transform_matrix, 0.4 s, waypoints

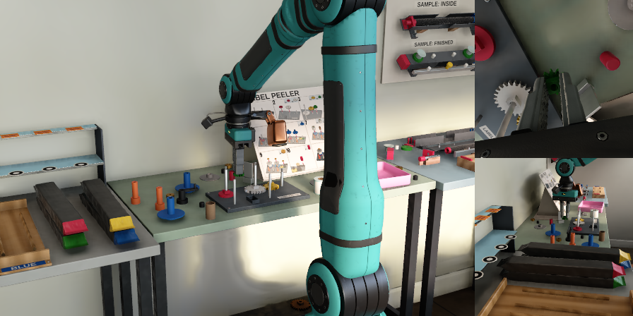R 566 147 55, 0 0 -100, 99 11 0, 14. Camera -1042 405 568, 95 -15 -28, -16 -99 -1
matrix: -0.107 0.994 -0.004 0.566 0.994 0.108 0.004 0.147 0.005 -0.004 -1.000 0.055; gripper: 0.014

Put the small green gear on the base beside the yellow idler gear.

matrix: -0.285 0.959 -0.001 0.530 0.959 0.285 -0.002 0.033 -0.001 -0.002 -1.000 0.090; gripper: 0.000
